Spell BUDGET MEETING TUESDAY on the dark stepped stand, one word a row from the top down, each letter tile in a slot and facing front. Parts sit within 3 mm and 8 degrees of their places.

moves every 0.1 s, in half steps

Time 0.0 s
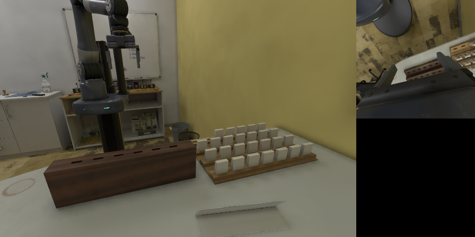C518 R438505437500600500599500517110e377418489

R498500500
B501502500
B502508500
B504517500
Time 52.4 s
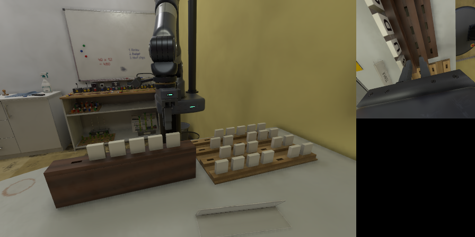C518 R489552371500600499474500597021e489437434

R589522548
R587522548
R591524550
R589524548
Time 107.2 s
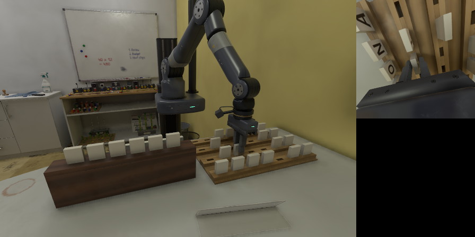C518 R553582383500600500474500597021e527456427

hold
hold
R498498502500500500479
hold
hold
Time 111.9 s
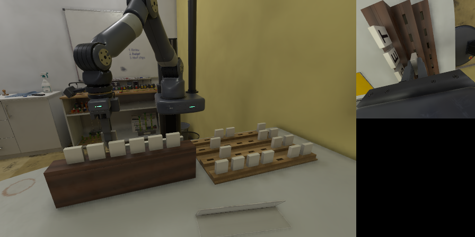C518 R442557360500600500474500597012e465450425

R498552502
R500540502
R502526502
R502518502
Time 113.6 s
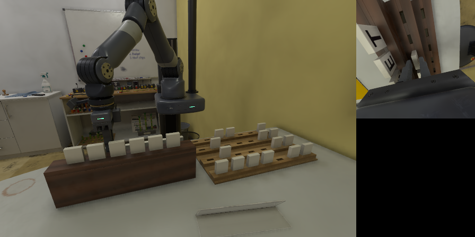C518 R442562360500600500474500597021e465452424

R542416503
R568430504
R588452502
R596472502
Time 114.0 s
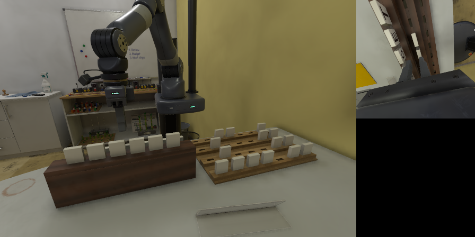C518 R456547360500600500474500597021e473443430

R600486501
R604496503
R602504503
R604508503
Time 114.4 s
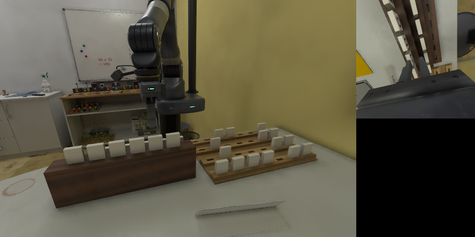C518 R479546361499600500474500597021e484440431

R602510503
R602510503
R600512503
R600512503
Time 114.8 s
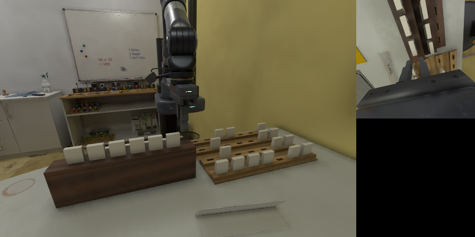C518 R502548361499600500474500597021e495441430

R600516501
R600520501
R598526502
R596534504
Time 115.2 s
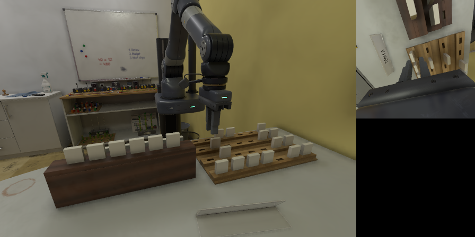C518 R524553361500600500474500597021e506445427

R588544502
R580558503
R560562502
R536558502
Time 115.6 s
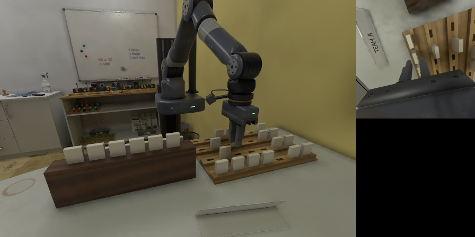C518 R542565361500600500474499597021e517455423

R516546503
R506532504
R500514502
hold
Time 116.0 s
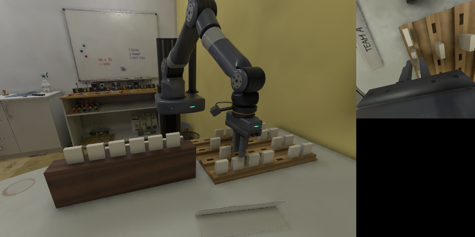C518 R544573361500600500474500597021e519459421

hold
hold
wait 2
R496498500
hold
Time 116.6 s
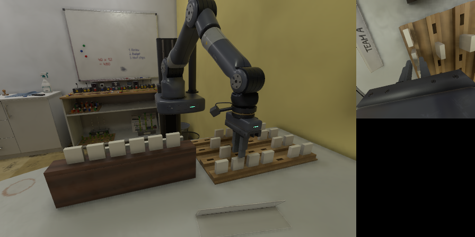C518 R544573361500600500474500597021e519459420

hold
hold
R498518502
R498538500
R498544500
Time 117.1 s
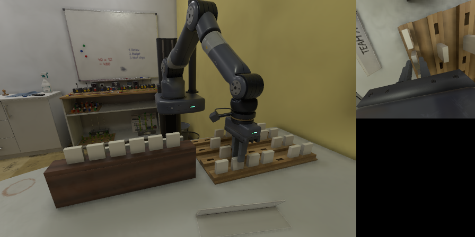C518 R544579361500600500474500597021e519462419

R498536502
R498520502
hold
hold
R498498500500500500479
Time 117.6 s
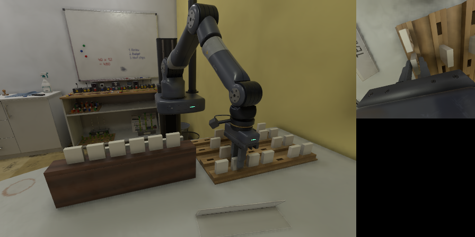C518 R544582361500600500474500597021e520465417

hold
hold
hold
R500494502
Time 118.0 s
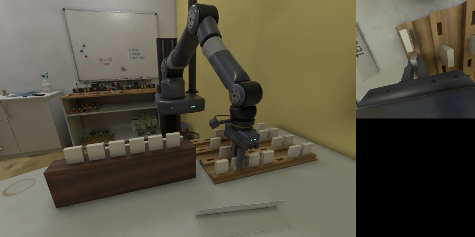C518 R544582361500600500474500597012e520465417

R500474502
R498450502
R494420502
R488404501
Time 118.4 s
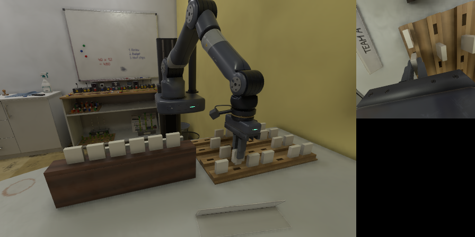C518 R543572361500600500474500597012e518459421

R470402500
R448408499500500500500
R428420497
R414436498
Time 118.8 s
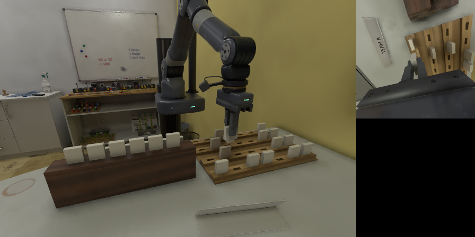C518 R533553361500600500474500597012e510447427

R404448498
R400458499
R398466497
R394472497
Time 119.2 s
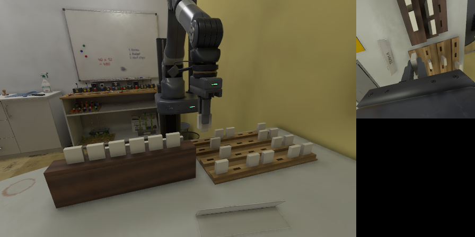C518 R512543360500600500474500597012e499440431

R394476497
R396476497
R394478497
R394478497
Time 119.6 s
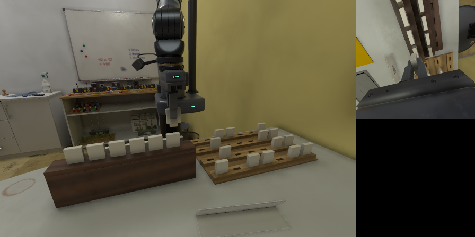C518 R489538359500600500474500597012e489438433

R392478497
R394482497
R393486495
R394490497500500500500
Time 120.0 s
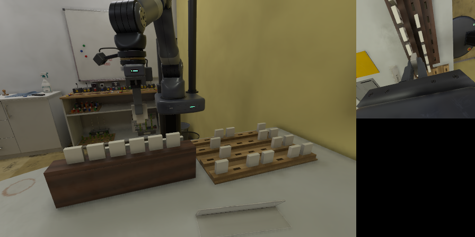C518 R465534358500600500474500597012e478439433

R396498497
R394506497
R396520497
R402534498
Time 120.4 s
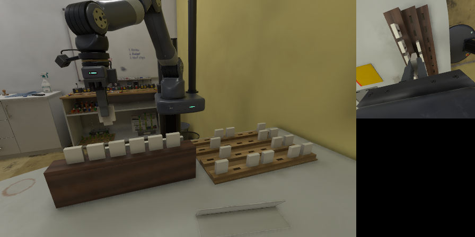C518 R441536357500600500474500597012e467444430

R424552499
R448564499
R472556500
R488538501
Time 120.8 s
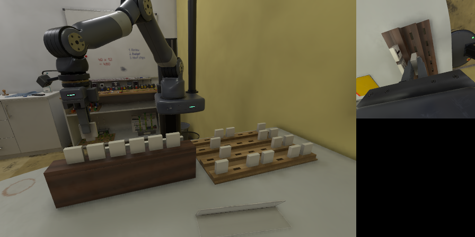C518 R429548356500600500474500597012e459452426

R498522500
R500510502
R500504502
hold
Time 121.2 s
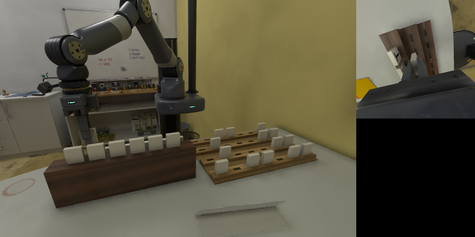C518 R428552356500600500474500597012e459454425

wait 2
R502498502
hold
R504498504
hold
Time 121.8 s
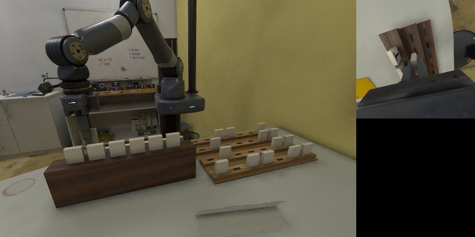C518 R429552357500600500474500597012e459454425

R502498502
hold
hold
R498524502
R496548502
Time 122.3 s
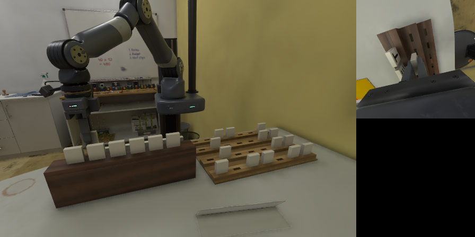C518 R429556357500600500474500597012e459455424

R498558502
R500554502
R500540502
R500524502
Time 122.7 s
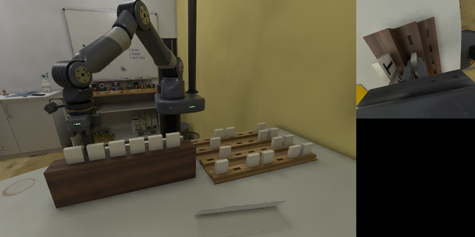C518 R428566356500600500474500597012e457460421

R500516502
R500516502
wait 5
R500500502
hold
hold
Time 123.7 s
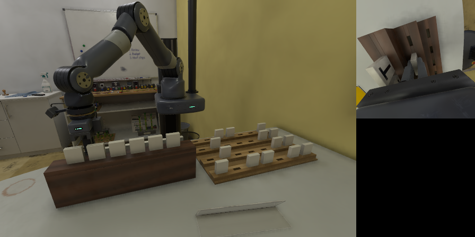C518 R428569356500600500474500597012e456462420

R500500502500500500510
R500500502500500500509
hold
R500498500
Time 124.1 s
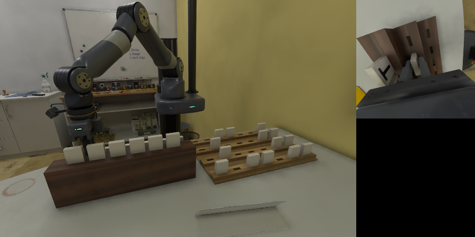C518 R428569356500600500474500597021e456462420

R500486500
R500464502
R508440503
R525424508
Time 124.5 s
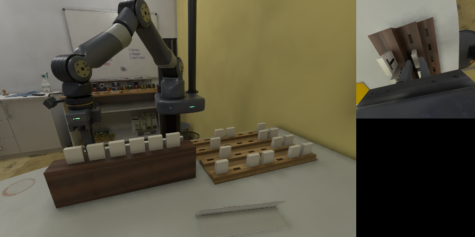C518 R429560357500600500474500597021e458458422

R551430513
R577452519
R596474524
R600492526
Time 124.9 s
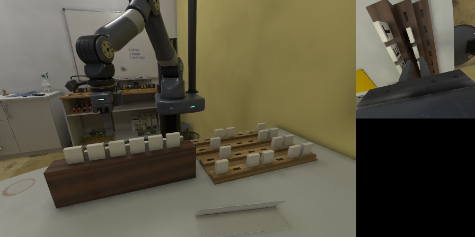C518 R447551361500600500474500597021e467447428

R602502527
R602508527
R602510525
R602512525
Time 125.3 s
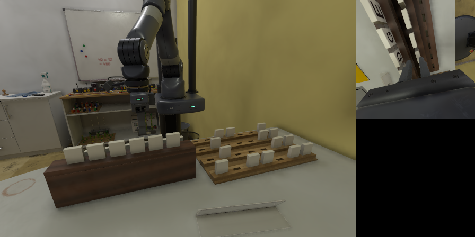C518 R469553366500600500474500597021e478441430

R600510526
R602512527
R604512525
R600512526
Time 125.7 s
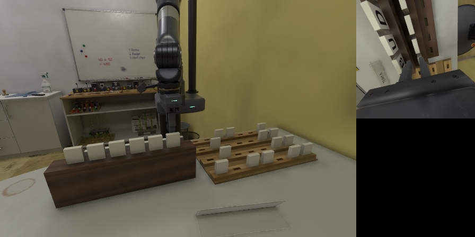C518 R492556371500600500474500597021e489439432

R600510526
R602510525
R602512525
R600512526
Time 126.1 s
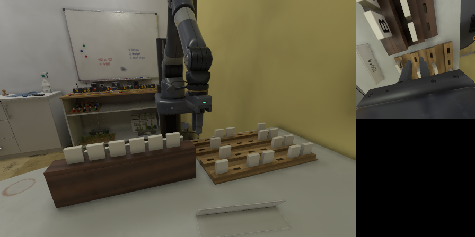C518 R515559376500600500474500597021e500439433

R602512525
R602512525
R600510524
R598510524
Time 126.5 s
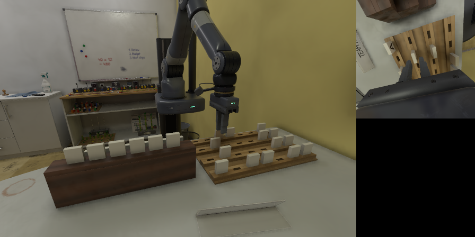C518 R537562382500600500474500597021e512441434

R602512525
R600512524
R600510524500500500500
R600510526
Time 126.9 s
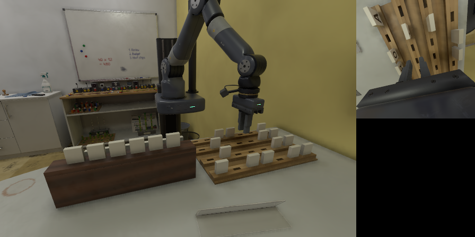C518 R560564387499600500474500597021e525445436

R602512525
R600512524
R598512524
R600512526
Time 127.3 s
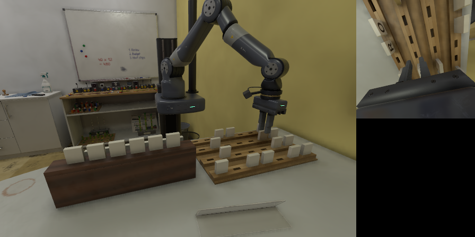C518 R583567392499600500474500597021e537452438

R590516522
R571520517
R547520511
R522516507
